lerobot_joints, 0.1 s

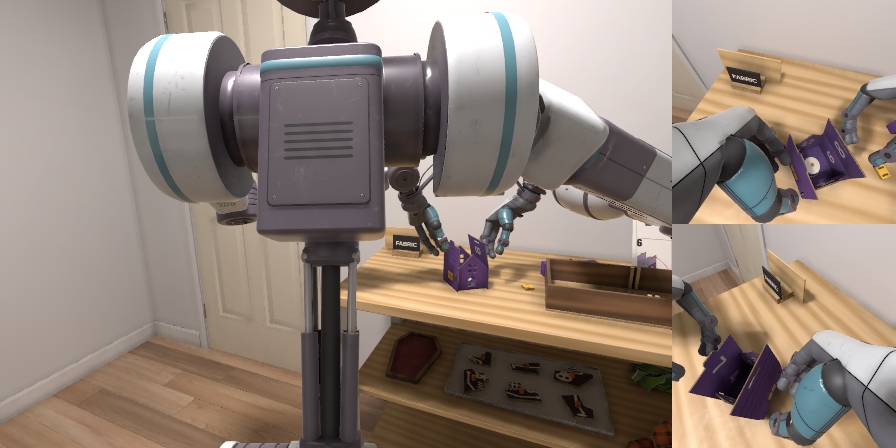R joints 50 63 -27 97 89 -81 12, 609 -398 103, -50 31 -81, 86 31 -41, 34, tips 21 31 153, 30 85 155, 5 85 155. L joints 87 16 -80 109 49 -80 111, 574 -243 127, -29 -49 -82, -91 -13 40, 34, tips 21 -31 153, 30 -85 155, 6 -85 155. Torso joints 479. Base. Camera -515 -57 473, 96 10 -24, 9 -99 -4
{"right_j1.pos": 50.1, "right_j2.pos": 63.0, "right_j3.pos": -26.9, "right_j4.pos": 97.2, "right_j5.pos": 88.7, "right_j6.pos": -80.8, "right_j7.pos": 12.3, "right_grip.pos": 28, "right_thumb_x.pos": 21.4, "right_thumb_y.pos": 31.0, "right_thumb_z.pos": 153.0, "right_index_x.pos": 29.9, "right_index_y.pos": 84.9, "right_index_z.pos": 155.0, "right_middle_x.pos": 5.5, "right_middle_y.pos": 85.3, "right_middle_z.pos": 154.7, "left_j1.pos": 87.2, "left_j2.pos": 15.7, "left_j3.pos": -80.3, "left_j4.pos": 108.7, "left_j5.pos": 48.8, "left_j6.pos": -80.3, "left_j7.pos": 110.7, "left_grip.pos": 29, "left_thumb_x.pos": 21.3, "left_thumb_y.pos": -30.6, "left_thumb_z.pos": 152.8, "left_index_x.pos": 30.1, "left_index_y.pos": -85.5, "left_index_z.pos": 154.5, "left_middle_x.pos": 5.7, "left_middle_y.pos": -85.1, "left_middle_z.pos": 154.6, "t1.pos": 479.5, "forward.pos": 0.0, "left.pos": 0.0, "turn_left.pos": 0.0}

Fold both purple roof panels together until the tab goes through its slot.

{"right_j1.pos": 50.1, "right_j2.pos": 63.0, "right_j3.pos": -27.0, "right_j4.pos": 97.2, "right_j5.pos": 88.7, "right_j6.pos": -80.9, "right_j7.pos": 12.3, "right_grip.pos": 28, "right_thumb_x.pos": 21.2, "right_thumb_y.pos": 31.1, "right_thumb_z.pos": 153.1, "right_index_x.pos": 29.9, "right_index_y.pos": 84.8, "right_index_z.pos": 155.0, "right_middle_x.pos": 5.5, "right_middle_y.pos": 85.2, "right_middle_z.pos": 154.7, "left_j1.pos": 86.7, "left_j2.pos": 15.9, "left_j3.pos": -80.4, "left_j4.pos": 109.0, "left_j5.pos": 48.2, "left_j6.pos": -79.7, "left_j7.pos": 110.8, "left_grip.pos": 29, "left_thumb_x.pos": 21.4, "left_thumb_y.pos": -30.4, "left_thumb_z.pos": 152.8, "left_index_x.pos": 30.1, "left_index_y.pos": -85.5, "left_index_z.pos": 154.5, "left_middle_x.pos": 5.8, "left_middle_y.pos": -84.8, "left_middle_z.pos": 154.6, "t1.pos": 479.6, "forward.pos": -0.2, "left.pos": 0.0, "turn_left.pos": 0.0}
